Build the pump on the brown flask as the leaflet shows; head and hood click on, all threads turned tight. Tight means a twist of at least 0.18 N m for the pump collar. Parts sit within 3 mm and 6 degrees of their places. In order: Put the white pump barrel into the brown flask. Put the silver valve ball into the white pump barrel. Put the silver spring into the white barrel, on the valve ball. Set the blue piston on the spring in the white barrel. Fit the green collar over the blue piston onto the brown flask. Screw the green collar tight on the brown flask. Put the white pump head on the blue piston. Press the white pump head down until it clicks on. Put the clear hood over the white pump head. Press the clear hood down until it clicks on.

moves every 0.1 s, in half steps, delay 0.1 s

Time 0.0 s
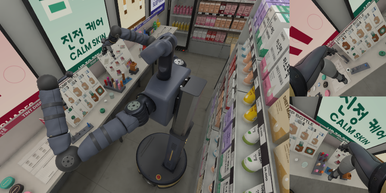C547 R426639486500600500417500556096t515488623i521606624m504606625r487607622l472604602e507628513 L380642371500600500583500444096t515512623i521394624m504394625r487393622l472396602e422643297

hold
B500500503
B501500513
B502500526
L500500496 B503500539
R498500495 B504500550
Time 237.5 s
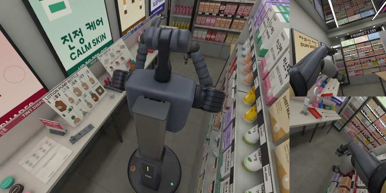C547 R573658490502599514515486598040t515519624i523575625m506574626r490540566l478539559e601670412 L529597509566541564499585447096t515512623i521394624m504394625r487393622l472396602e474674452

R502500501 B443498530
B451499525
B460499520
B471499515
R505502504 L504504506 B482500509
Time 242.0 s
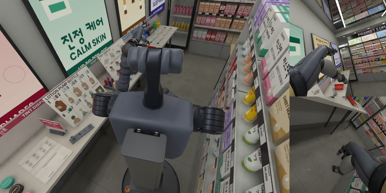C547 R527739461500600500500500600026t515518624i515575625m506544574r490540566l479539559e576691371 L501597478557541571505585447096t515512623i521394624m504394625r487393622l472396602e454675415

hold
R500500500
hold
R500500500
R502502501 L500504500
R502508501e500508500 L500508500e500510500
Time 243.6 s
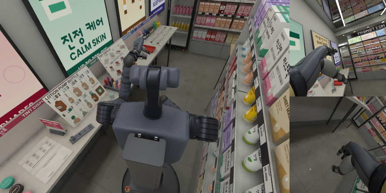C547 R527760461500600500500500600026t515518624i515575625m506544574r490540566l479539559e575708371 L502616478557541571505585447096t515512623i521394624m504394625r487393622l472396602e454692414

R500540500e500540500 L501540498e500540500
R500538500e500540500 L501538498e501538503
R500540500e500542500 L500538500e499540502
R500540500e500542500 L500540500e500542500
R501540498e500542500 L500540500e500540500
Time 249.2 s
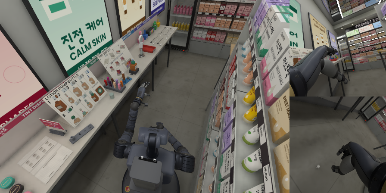C547 R527866461500600500500500600026t515518624i515575625m506544574r490540566l479539559e575814371 L502722478557541571505585447096t515512623i521394624m504394625r487393622l472396602e454798414

R500542500e500542500 L500542500e500542500
R500540500e500542500 L500540500e500542500
R500540500e500542500 L500540500e500540500
R500542500e500540500 L500542500e500542500
R500542500e500540500 L501542498e500542500
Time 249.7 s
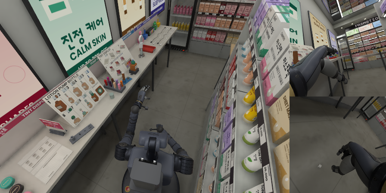C547 R527877461500600500500500600026t515518624i515575625m506544574r490540566l479539559e575825371 L502733478557541571505585447096t515512623i521394624m504394625r487393622l472396602e454809414

R500540500e500540500 L500540500e500540500
R500536500e500540500 L500536500e501538503
R500540500e500542500 L498540499e500540500
R500544500e500542500 L500544500e501544498
R500542500e500542500 L500542500e500542500
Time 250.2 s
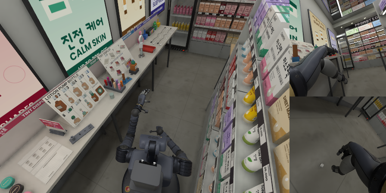C547 R527888461500600500500500600026t515518624i515575625m506544574r490540566l479539559e575836371 L501745478557541571505585447096t515512623i521394624m504394625r487393622l472396602e454820414

R500540500e500542500 L500540500e499540502
R500540500e500542500 L501540498e499540502
R500542500e500542500 L500542500e500542500
R500540500e500542500 L500540500e500542500
R500540500e500542500 L500540500e500540500
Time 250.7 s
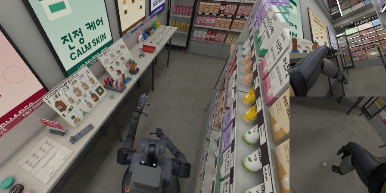C547 R527900461500600500500500600026t515518624i515575625m506544574r490540566l479539559e575848371 L502756478557541571505585447096t515512623i521394624m504394625r487393622l472396602e454832414

R500542500e500540500 L500542500e500542500
R501542498e500540500 L500542500e500542500
R500540500e500540500 L500542500e500542500
R500538500e500540500 L501538498e501538503
R500532500e501540503 L500532500e502534507
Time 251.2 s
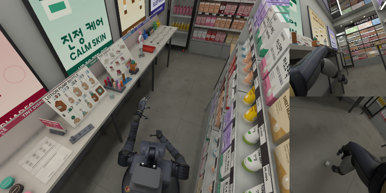C547 R527911461500600500500500600026t515518624i515575625m506544574r490540566l479539559e575859371 L502767478557541571505585447096t515512623i521394624m504394625r487393622l472396602e454843414

R500522500e503534503 L500522500e503526510
R500514500e501520503 L500514500e502516505
hold
hold
L500502500
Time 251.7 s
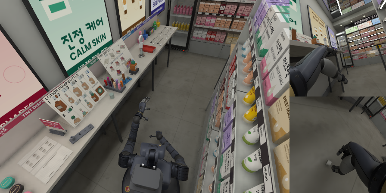C547 R527915461500600500500500600026t515518624i515575625m506544574r490540566l479539559e575866371 L502771478557541571505585447096t515512623i521394624m504394625r487393622l472396602e454848415

hold
R500502500
R500502500t500503500i500498500
R498506499500500494500t500506499i500494499
R498510499501502485500t500502500i500498500
R496516500503502475500t501508499i501492499m500500499r500500499l500500499
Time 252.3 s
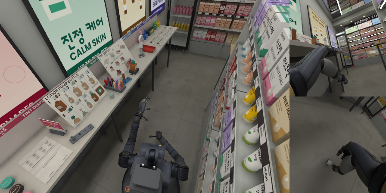C547 R527916461503600500500500600021t515522624i515572625m506544574r490540566l479539559e575865371 L502771478557541571505585447096t515512623i521394624m504394625r487393622l472396602e454849415

R494524500502500467500t500499501i500501501m500500501r500501500l500500501
R494530500501500462500m500500501r500500501
R492530499501502462500r500500501l500500501e456486526
R491528501503502463500t500498500e458480531
R493528502503502465500e457476531
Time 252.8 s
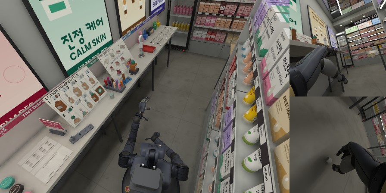C547 R526922461534594501501498600021t515522625i516572626m506544575r490540567l479539560e565864376 L502771478557541571505585447096t515512623i521394624m504394625r487393622l472396602e454849415

R496528500502500473500e459480523
R498524499503500482500e468484516
R498528499501500492500e477488511
R498532499e481488510
R500528500e488492508
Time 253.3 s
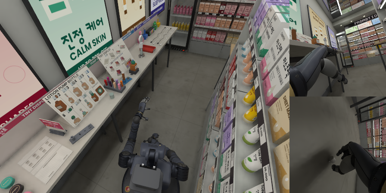C547 R526930461550586502501497600022t515521624i515572626m506544575r490540566l479539560e556859382 L502771478557541571505585447096t515512623i521394624m504394625r487393622l472396602e454849415

R500520500e491494507
hold
hold
hold
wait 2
Rt500506500i500493500
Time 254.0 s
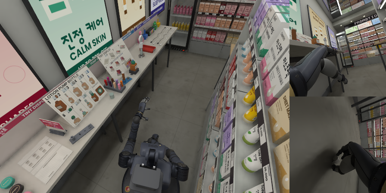C547 R526933461550586502501497600022t515521624i515572626m506544575r490540566l479539560e554857383 L502771478557541571505585447096t515512623i521394624m504394625r487393622l472396602e454849415

R500500500500502500500
Ri500493499e499492508
Rt500505500i500493500
R502500501503502499500t500504500i500494500
Rt500504500i500494500
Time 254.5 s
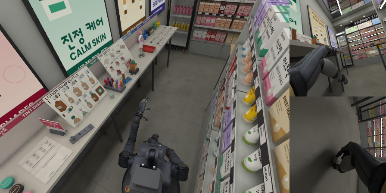C547 R526933461550586502502497600010t515528625i515563626m506544575r490540566l479539560e554856384 L502771478557541571505585447096t515512623i521394624m504394625r487393622l472396602e454849415

Rt500502499m500500499r500500499l500500499
Rt500507498i501492497m500500498r500500498l500500498
Rt501511497i502489496m500500497r500500497l501500497
Rm500500497r500500497
Rt501512497m500500497r500500497l501501497
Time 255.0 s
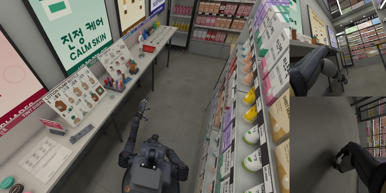C547 R526933461551586502503496600009t515528624i516560625m506544572r490540564l479539558e553856384 L502771478557541571505585447096t515512623i521394624m504394625r487393622l472396602e454849415

Rm500500497r500500497
Rm500500497r500500497l500500498
R500492500m500500497r500500497l500500498
R500486500501502503500
R502484501500500511500m500500497r500501497l500501498
R503488499497498518500e551496506
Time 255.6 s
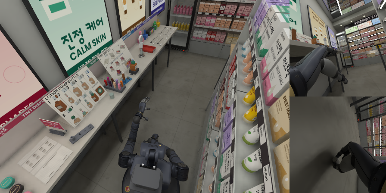C547 R526931461549587502503495600009t515529624i516560625m507544567r490540559l479540554e555856384 L502771478557541571505585447096t515512623i521394624m504394625r487393622l472396602e454849415

R505490498496496528500m500500497l500501498e566496505
R503488497497494535500m500500497r500501499
R503488497497494537500
R503488497497494535500
R505490498497494535500m500501499r499501499l500501499
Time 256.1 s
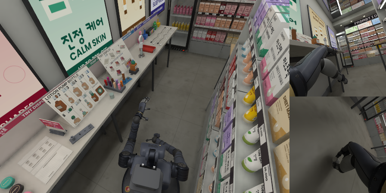C547 R526929461523597502499498600009t515529624i516561625m507544563r490542557l478541551e571857383 L502771478557541571505585447096t515512623i521394624m504394625r487393622l472396602e454849415

R503492497497494537500
R503494497497496537500
R502496494497496537500
R502500494497494537500
R502502494497494537500e536496488
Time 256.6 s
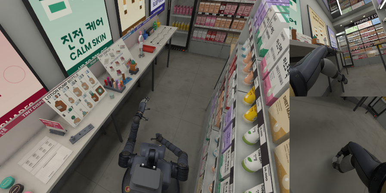C547 R525927459489599500495500600009t515529624i516561625m507545562r490542556l478542551e584858378 L502771478557541571505585447096t515512623i521394624m504394625r487393622l472396602e454849415

R500502494497494537500
R500504494497494537500
R498506493497494537500
R498506493497494535500
R500506496497496531500
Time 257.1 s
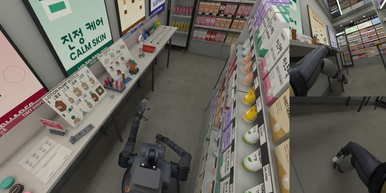C547 R524928457456590496489499599009t515529624i516561625m507545562r490542556l478542551e592857375 L502771478557541571505585447096t515512623i521394624m504394625r487393622l472396602e454849415

R500506496497496526500e508490507
R499504497497498525500
R500506496497498525500
R499506497497496525500
R497510497499496521500
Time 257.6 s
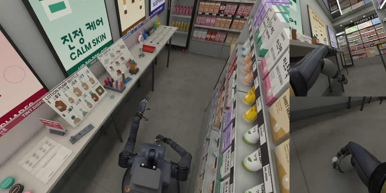C547 R523929457437577492487499599009t515529624i516561625m507545562r490542556l478542551e593856375 L502771478557541571505585447096t515512623i521394624m504394625r487393622l472396602e454849415

R495514496500498513500
R497516497500500504500
R499516497
R501514498
R502510501
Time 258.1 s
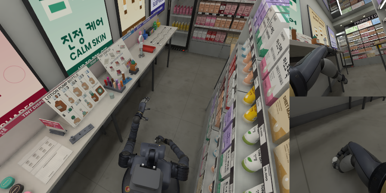C547 R522933456431572491486498599009t515529624i516561625m507545562r490542556l478542551e586863371 L502771478557541571505585447096t515512623i521394624m504394625r487393622l472396602e454849415

R504506501
R504506500
hold
hold
hold
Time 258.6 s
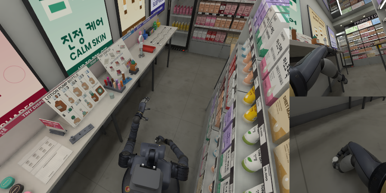C547 R523934456431572492486498599009t515529624i516561625m507545562r490542556l478542551e585863371 L502771478557541571505585447096t515512623i521394624m504394625r487393622l472396602e454849415

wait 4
Rt501507498i501494498
Rt500501500i500499500
Rt500499500i500501500
Rt500497500i500502500
Rt500496500i500503500
Rt499493500i499508500m500500502r500499501l500499501
Rt498488500i499511500m500499506r500497503
